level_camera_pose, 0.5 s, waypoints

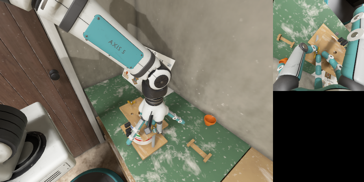R 40 458 305, 0 100 0, -35 0 94, 20, tips 0 -18 146, 112 -37 129, 11 14 147, -10 14 147, -113 -37 129. Base. Camera 645, -4 66 75, 100 6 0
R510614326500600500465500594020t500500500i500500500m500500500r500500500l500500500 B500500500

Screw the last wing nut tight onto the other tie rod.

R511615327500600500530500595020
